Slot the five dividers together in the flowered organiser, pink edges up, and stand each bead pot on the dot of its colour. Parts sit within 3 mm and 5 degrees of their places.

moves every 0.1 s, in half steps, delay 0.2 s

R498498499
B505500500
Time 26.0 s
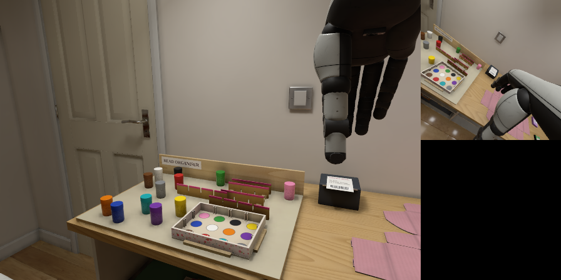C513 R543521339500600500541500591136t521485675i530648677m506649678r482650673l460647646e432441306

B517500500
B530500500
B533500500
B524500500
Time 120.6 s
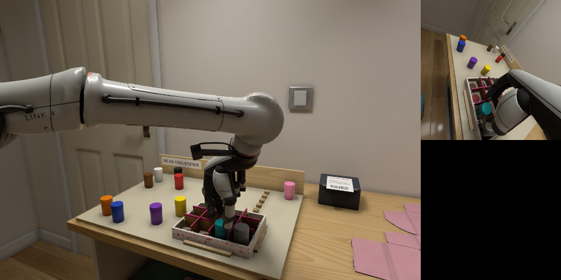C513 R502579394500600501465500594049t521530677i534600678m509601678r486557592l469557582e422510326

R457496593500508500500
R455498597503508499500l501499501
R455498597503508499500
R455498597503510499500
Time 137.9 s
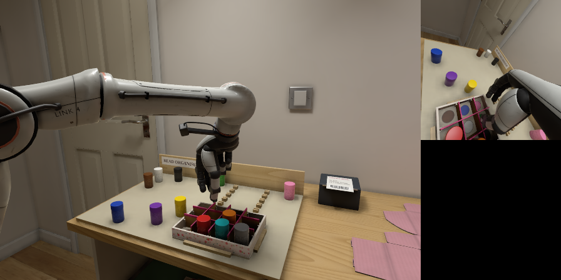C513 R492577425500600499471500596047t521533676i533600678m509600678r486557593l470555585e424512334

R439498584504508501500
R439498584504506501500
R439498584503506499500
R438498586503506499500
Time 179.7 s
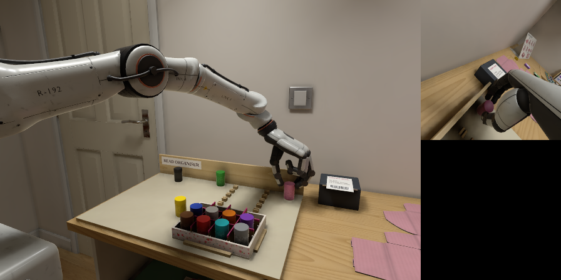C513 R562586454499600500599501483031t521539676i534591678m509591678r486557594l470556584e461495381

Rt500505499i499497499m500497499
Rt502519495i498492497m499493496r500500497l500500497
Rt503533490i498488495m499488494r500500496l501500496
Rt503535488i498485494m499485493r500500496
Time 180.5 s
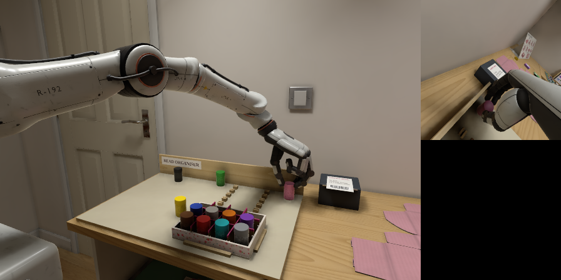C513 R562586454499600500599501483025t522542676i533588678m509588677r486557587l470557578e461495381

R484446492501496498500
R465440486501492498500r499501496l500501497
R447450477500490500500
R433460472499488502500r499501497l500501497
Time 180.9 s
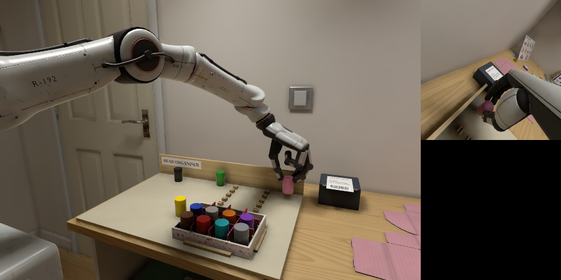C513 R559577453500600500599500486025t522542676i533588678m509588677r486558583l470558575e458483378

R422468468497484501500
R413480465497482501500r500502498l500501499
R404488460499480502500
R400494459499480502500
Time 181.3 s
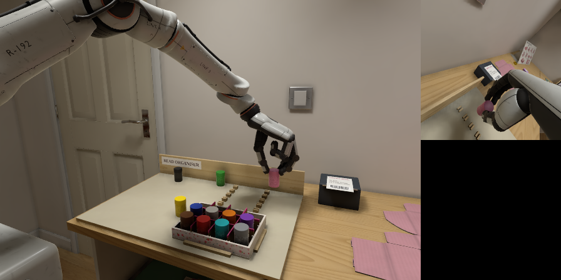C513 R543570446501600500600499498025t522542676i533588678m509588677r486559580l469559572e448461371

R397498455499480502500
R397500455499480502500
R396500457499478504500
R394500457497478503500
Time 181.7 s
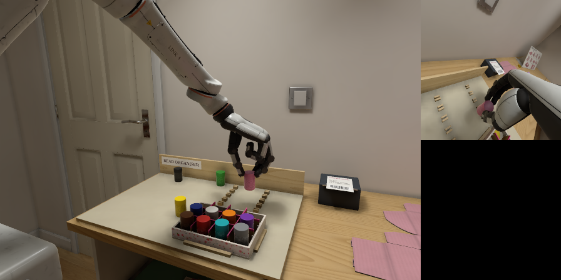C513 R521570437501600501599499513025t522542676i533588678m509588677r486560579l469560572e436445361

R396500457499480502500
R400504459499480502500
R417518465499482504500
R443534476499488504500
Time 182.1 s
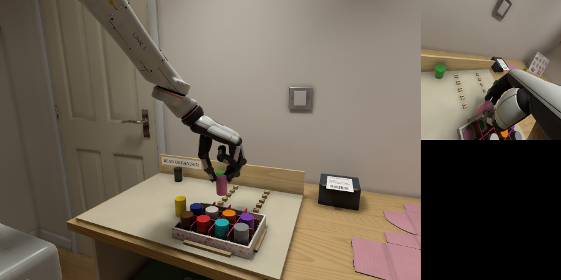C513 R498570428502600500596498529025t522542676i533588678m509588677r486560579l469560572e424435350

R471550486
R491556495499498502500
R501548498
R501534498499500502500
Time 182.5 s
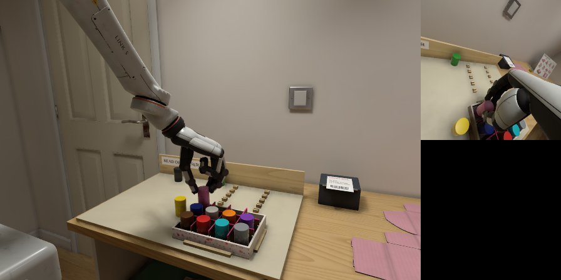C513 R490579425500600500594500535025t522542676i533588678m509588677r486560579l469560572e424436352

R501516498
hold
hold
hold
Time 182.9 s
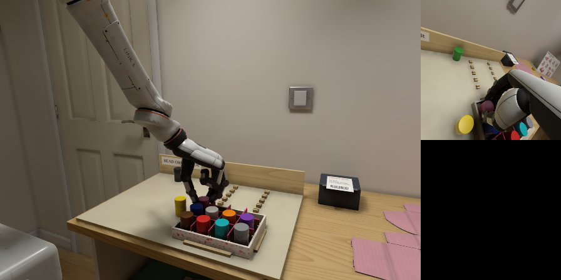C513 R491584425500600500594501535025t522542676i533588678m509588677r486560579l469560572e427438355

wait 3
R501498498501500498500
hold
hold
R501500498499500502500t501527491i498486496m499487495
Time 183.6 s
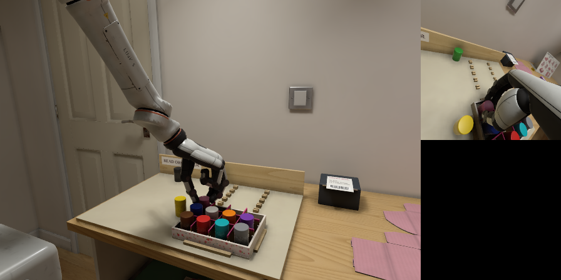C513 R491584425500600500594500535025t522542676i533588678m509588677r486560579l469560572e427438355

R501502496t500510498i499495499m500495499
R499500496500500500500t500499500i500501500m500501500
Rt500499500
Rt500499500i500502500m500502500
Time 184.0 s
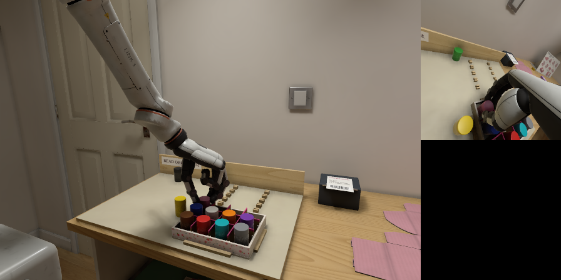C513 R491584424500600500594500535027t521541676i534589678m509589678r486560579l469560572e427438355

Rt500498500i500502500m500502500
Rt500496500i500505500m500505500r500499501l500499501
Ri500505500m500505500r500500505l501497504
Rt500499500r500498505l501496506
